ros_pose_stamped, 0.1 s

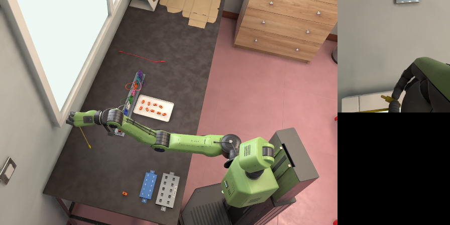R 773 -448 339, 48 -69 -54, 87 30 39, 0, tips 18 38 106, 19 56 108, 7 45 62, -11 43 56. Base. Camera 633 409 1669, -19 -50 -84, -97 25 7
pose: {position: {x: 0.7730, y: -0.4477, z: 0.3391}, orientation: {x: 0.579, y: 0.659, z: -0.115, w: 0.467}}
gripper: {position: 0.0000}
thumb: {thumb_x: 0.0177, thumb_y: 0.0383, thumb_z: 0.1063}
index: {index_x: 0.0194, index_y: 0.0559, index_z: 0.1084}
middle: {middle_x: 0.0067, middle_y: 0.0453, middle_z: 0.0625}
ring: {ring_x: -0.0107, ring_y: 0.0432, ring_z: 0.0555}
base: {forward: 0.0000, left: 0.0000, turn_left: 0.000}

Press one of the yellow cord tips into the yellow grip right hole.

pose: {position: {x: 0.7730, y: -0.4477, z: 0.3392}, orientation: {x: 0.579, y: 0.659, z: -0.115, w: 0.467}}
thumb: {thumb_x: 0.0189, thumb_y: 0.0446, thumb_z: 0.1030}
index: {index_x: 0.0205, index_y: 0.0487, index_z: 0.1041}
middle: {middle_x: 0.0068, middle_y: 0.0454, middle_z: 0.0624}
ring: {ring_x: -0.0106, ring_y: 0.0433, ring_z: 0.0555}
base: {forward: -0.0001, left: 0.0000, turn_left: 0.000}
